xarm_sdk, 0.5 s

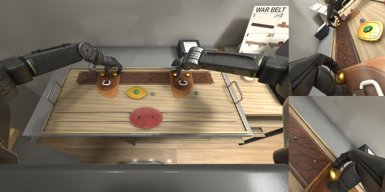R 591 -169 34, -4 -1 -100, 99 16 -4, 37, tips 13 15 104, 21 64 105, 5 65 106, -8 34 51, -19 34 46. L 592 162 34, 4 2 -100, -42 91 0, 37, tips 13 -15 104, 20 -65 105, 6 -64 105, -9 -34 50, -18 -33 46. Base. Head 0 58. Camera 124 0 553, 53 0 -85, 0 -100 0
right.set_servo_cartesian([590.5, -169.3, 33.9, -177.6, -0.1, 99.1])
right.set_gripper_position(395)
right.move_thumb(13.1, 14.5, 104.2)
right.move_index(20.6, 64.2, 105.0)
right.move_middle(5.5, 64.9, 105.8)
right.move_ring(-7.9, 34.1, 50.7)
right.move_little(-18.5, 33.8, 45.9)
left.set_servo_cartesian([592.4, 162.0, 33.9, -180.0, 2.4, -155.1])
left.set_gripper_position(393)
left.move_thumb(12.9, -14.8, 104.4)
left.move_index(19.9, -65.0, 105.1)
left.move_middle(5.7, -64.3, 105.3)
left.move_ring(-8.5, -34.5, 49.9)
left.move_little(-18.5, -33.3, 46.2)
base.move(0.0, 0.0, 0.0)
head.move(-0.1, 57.9)

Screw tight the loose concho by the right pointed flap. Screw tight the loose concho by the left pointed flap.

right.set_servo_cartesian([591.9, -171.0, 34.4, -178.5, -1.6, 145.1])
right.set_gripper_position(408)
right.move_thumb(12.9, 13.7, 104.1)
right.move_index(20.4, 64.9, 104.7)
right.move_middle(5.5, 64.2, 104.8)
right.move_ring(-7.9, 34.0, 54.4)
right.move_little(-17.8, 32.8, 49.5)
left.set_servo_cartesian([590.5, 159.2, 34.4, -177.9, 0.9, -109.5])
left.set_gripper_position(406)
left.move_thumb(12.7, -14.6, 104.4)
left.move_index(19.8, -65.5, 105.0)
left.move_middle(5.6, -64.8, 105.3)
left.move_ring(-8.5, -34.2, 54.9)
left.move_little(-18.3, -33.1, 47.6)
base.move(0.0, 0.1, 0.0)
